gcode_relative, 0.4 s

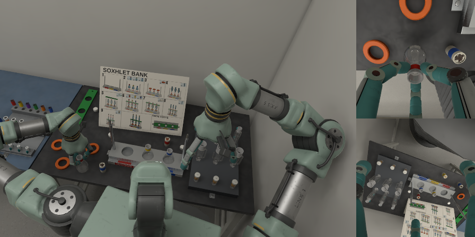R 310 -51 431, 0 0 -100, 0 100 0, 142, tips 0 -82 147, 71 41 147, -71 41 147. L 325 429 88, 0 0 -100, 64 -77 0, 19, tips 0 17 146, 16 -9 146, -15 -8 146. Base. Camera -122 -49 1008, 66 14 -74, 31 -95 10

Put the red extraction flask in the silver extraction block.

T2 G91 G1 X10.8 Y-40.2 Z54.8 A0.0 B0.0 C0.0 S4.3
